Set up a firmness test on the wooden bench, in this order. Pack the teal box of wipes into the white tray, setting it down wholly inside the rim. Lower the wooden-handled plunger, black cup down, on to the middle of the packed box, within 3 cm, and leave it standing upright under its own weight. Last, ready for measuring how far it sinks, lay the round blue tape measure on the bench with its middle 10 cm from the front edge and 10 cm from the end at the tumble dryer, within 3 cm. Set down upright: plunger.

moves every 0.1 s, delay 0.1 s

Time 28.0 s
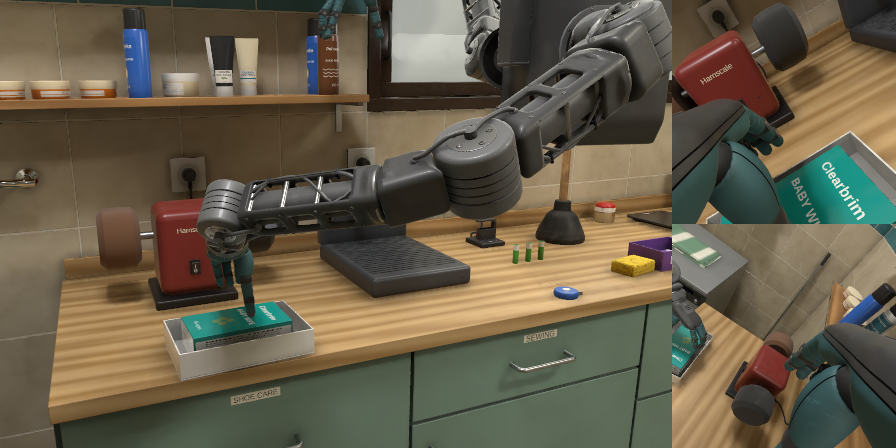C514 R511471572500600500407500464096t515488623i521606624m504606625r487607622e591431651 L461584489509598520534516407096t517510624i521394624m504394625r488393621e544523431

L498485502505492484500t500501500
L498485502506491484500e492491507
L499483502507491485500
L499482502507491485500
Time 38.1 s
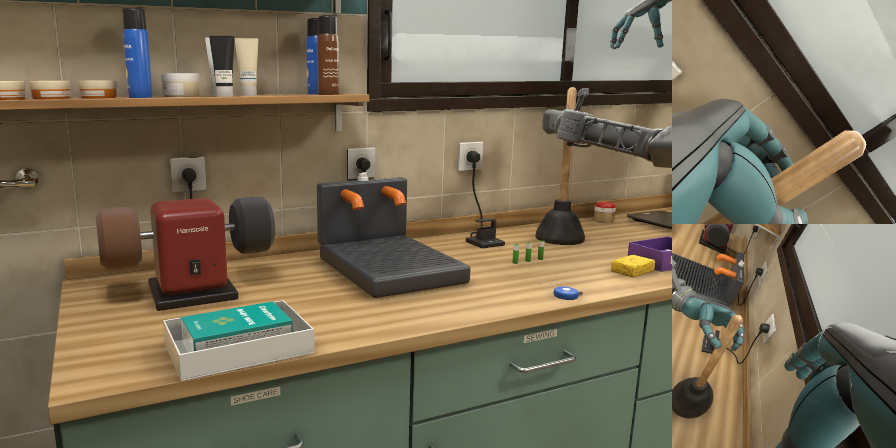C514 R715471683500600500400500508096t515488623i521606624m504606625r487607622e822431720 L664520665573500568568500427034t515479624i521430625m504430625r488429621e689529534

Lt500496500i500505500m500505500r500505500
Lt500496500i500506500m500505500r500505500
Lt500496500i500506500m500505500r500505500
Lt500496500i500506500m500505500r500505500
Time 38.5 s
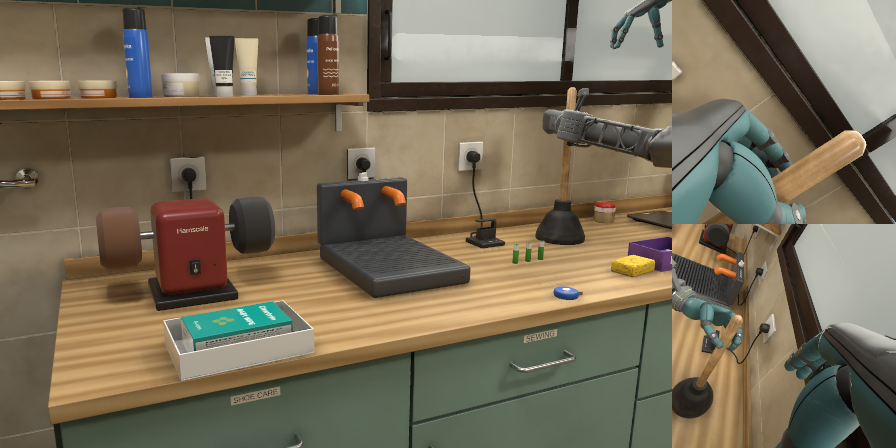C514 R715471683500600500400500508096t515488623i521606624m504606625r487607622e822431720 L664520665573500568568500427022t515474624i521437626m504437625r488436621e689529534

Lt500496500i500506500m500505500r500505500
Lt500495500i500506500m500505500r500505500
Lt499500500i500506500m500505500r500505500
Li500501499m500505500r500500499
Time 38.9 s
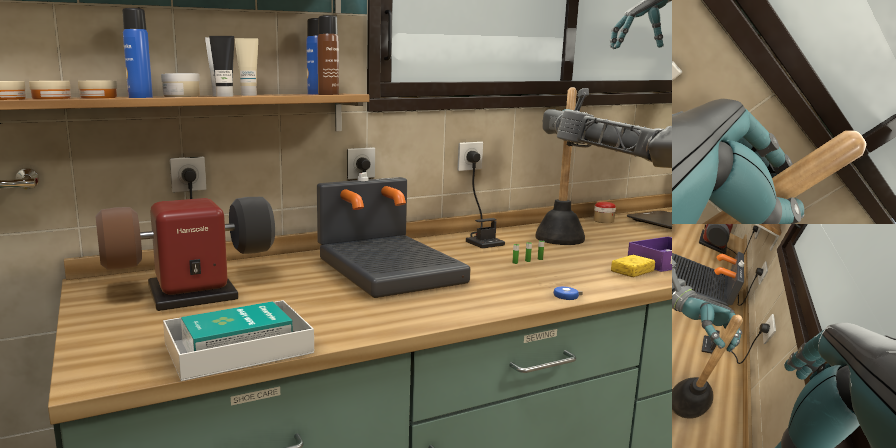C514 R715471683500600500400500508096t515488623i521606624m504606625r487607622e822431720 L664520665573500568568500427011t515470625i521444626m504443625r488442622e689529534

Lt500497500i500502499m500503500r500501499
Lt501484496i499508497m500502498r500501499
Lt503474491i499515495m500504497r500502499
Lt504468486i498520491m500508495r501504498
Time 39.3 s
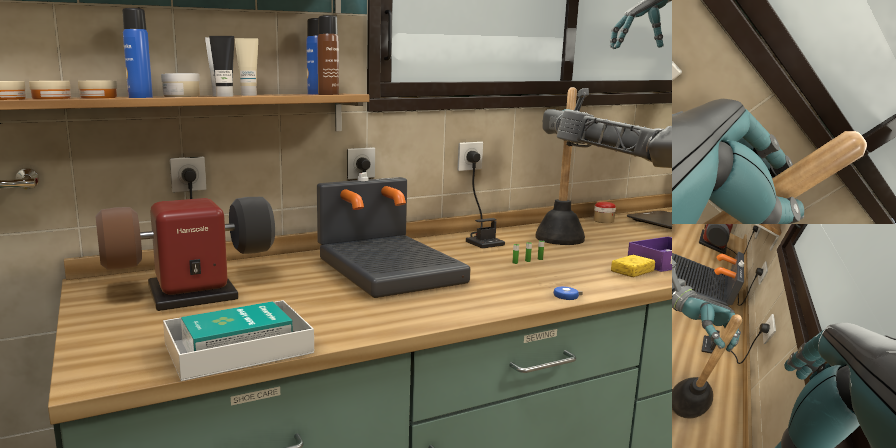C514 R715471683500600500400500508096t515488623i521606624m504606625r487607622e822431720 L664520665573500568568500427010t515471625i521445626m504447626r488442621e689529534

Lt503470487
Lt503472488i497520491
Li497519492r500503499
hold
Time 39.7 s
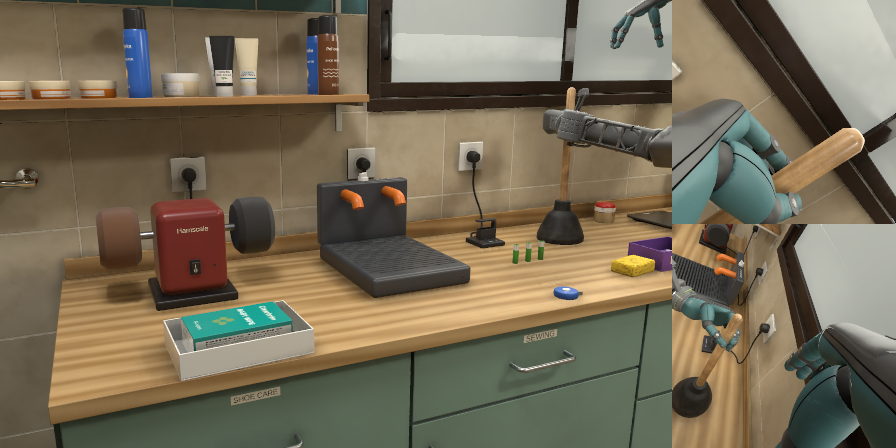C514 R715471683500600500400500508096t515488623i521606624m504606625r487607622e822431720 L664520665573500568568500427002t515465623i522447625m503448624r488443621e689529534

hold
L500495500
L500489500
L499481500
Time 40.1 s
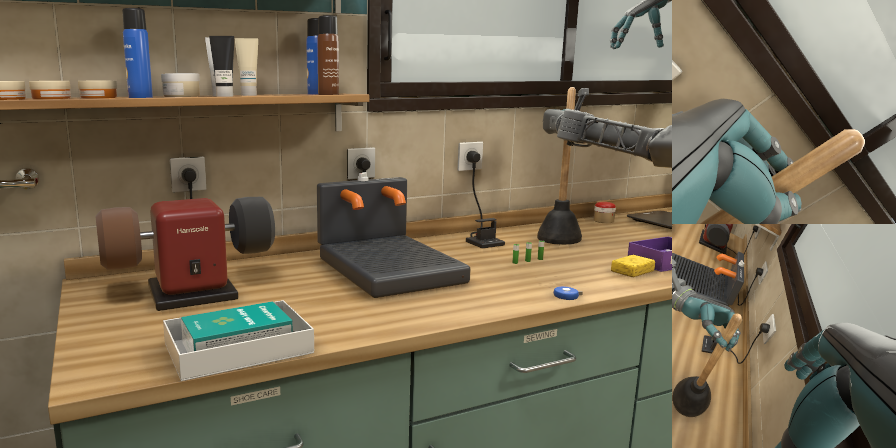C514 R715472683500600500400500508096t515488623i521606624m504606625r487607622e822431720 L664520665573500568568499427002t515465623i523448626m503448624r488443621e689529534

L499477500
L499478498501499501500
L499483496500497500500
L496485493500495500500
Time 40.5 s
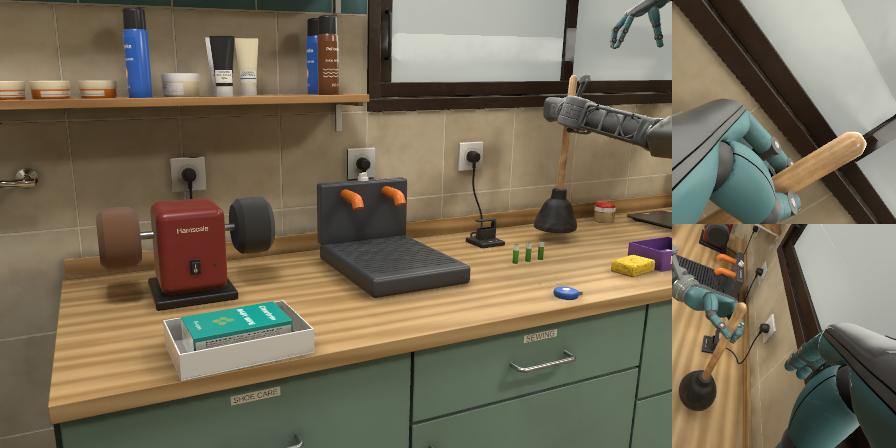C514 R715471683500600500400500508096t515488623i521606624m504606625r487607622e822431720 L664512664572500569569500428002t515465623i523448626m503448624r488443621e687526533

L493485491500495500500
L491486488500496500500
L489485484500496500500i496519491e498488484
L486485480500496501500e499488482
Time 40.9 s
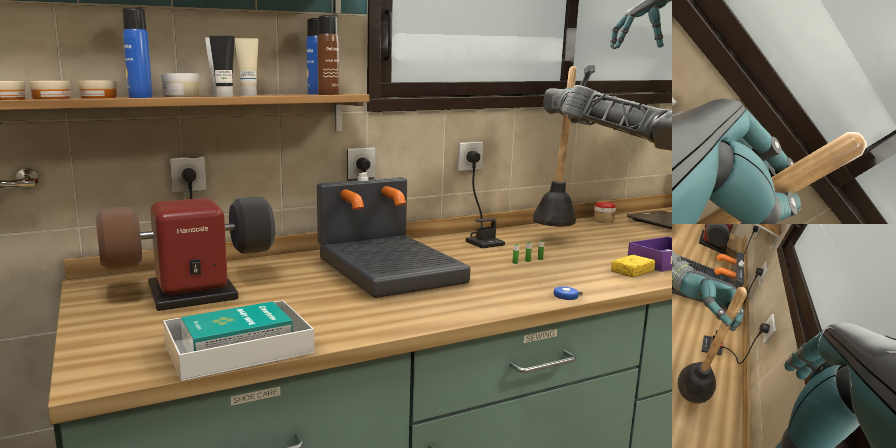C514 R715471683500600500400500508096t515488623i521606624m504606625r487607622e822431720 L662507661568500573573500432002t515465623i523448626m503448624r488443621e686522528

L483485477500496501500e501489481
L481485474500496500500e503491481
L478485471500496500500e504491480
L476486468500496500500e505492480
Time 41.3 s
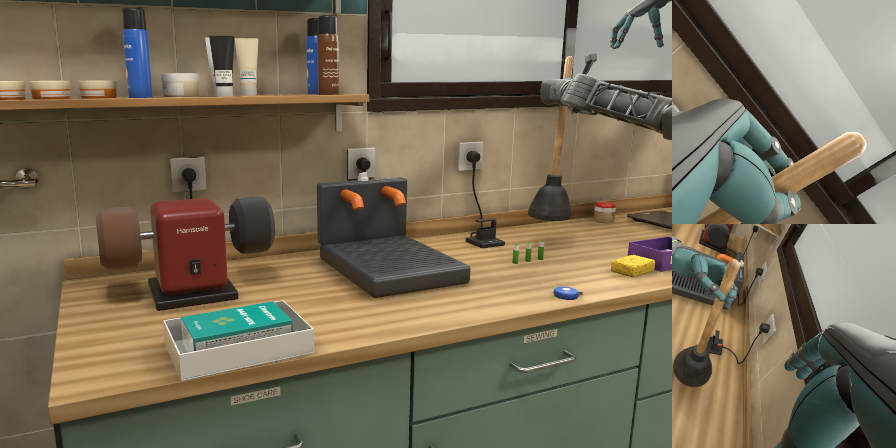C514 R715471683500600500400500508096t515488623i521606624m504606625r487607622e822431720 L654500650563500578578500437001t514465623i523448626m503448624r488443621e686517520

L475486467500496500500e505493481
L476488467500496500500e505493482
L477489469500497500500t505473489i496519490e505494485
L479489473500497500500e504494488
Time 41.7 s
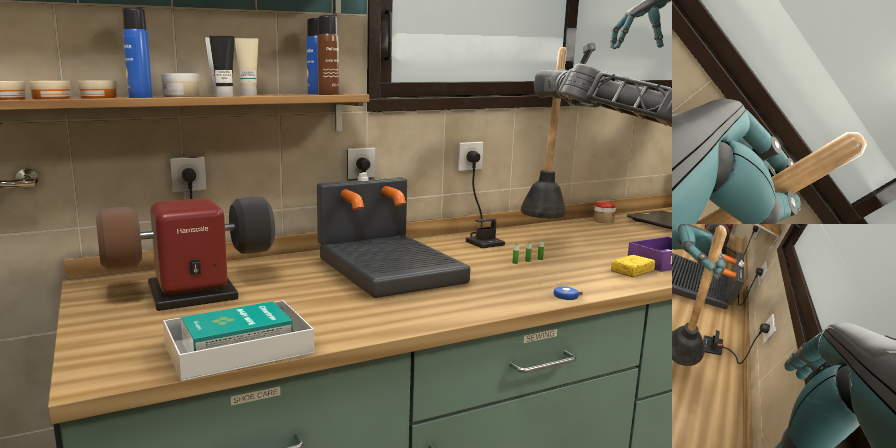C514 R715472683500600500400500508096t515488623i521606624m504606625r487607622e822432720 L645495638559500581581500441001t514465623i523448626m503448624r488443621e688514512

L481491477e503495491
L485493480500498501500e503496492
L487494482e503497493
L490496486500499500500e502498495
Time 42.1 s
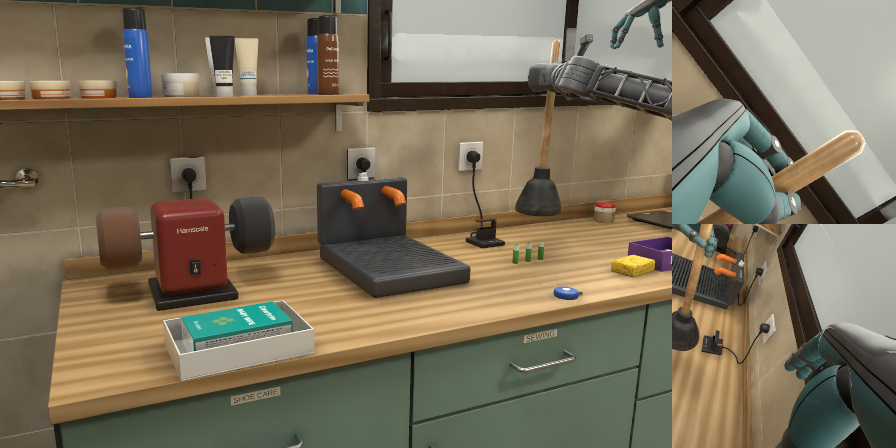C514 R715471683500600500400500508096t515488623i521606624m504606625r487607622e822431720 L636491627556501583583500444001t515465623i523449625m503449624r488444621e690512508

L491496489e501498497
L494496493500499500500
L496498496
hold
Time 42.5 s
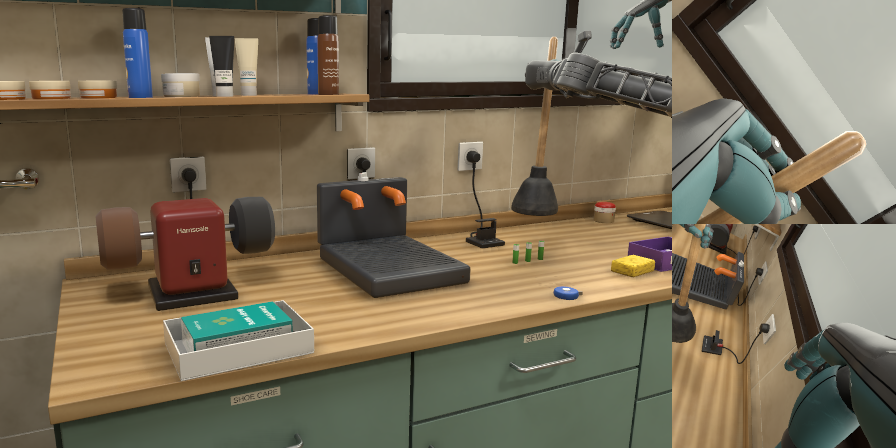C514 R715471683500600500400500508096t515488623i521606624m504606625r487607622e822431720 L633490623555500584584500445001t515465623i523449625m503449624r488444621e690511507

hold
L500499500
hold
hold
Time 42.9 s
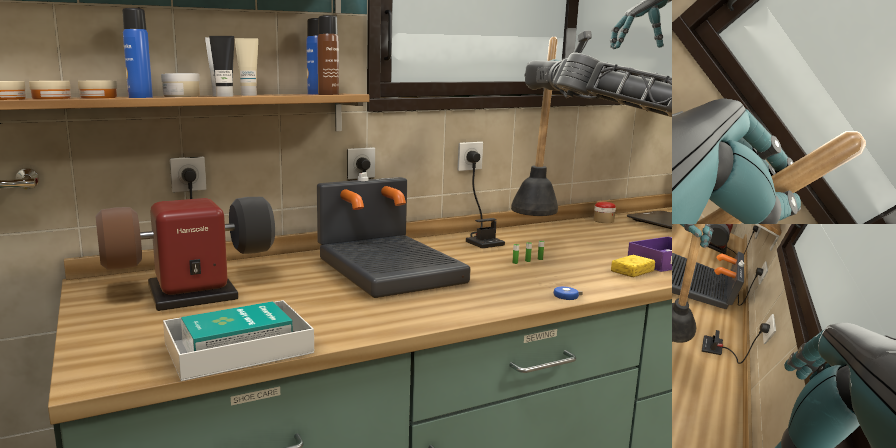C514 R715471683500600500400500508096t515488623i521606624m504606625r487607622e822431720 L633490623555500584584500445001t515465623i522449625m503449624r488444621e690511507

B502502501
B506506503
B512510505
B517513507
Lt506473489i497519491r500503499 B521517508
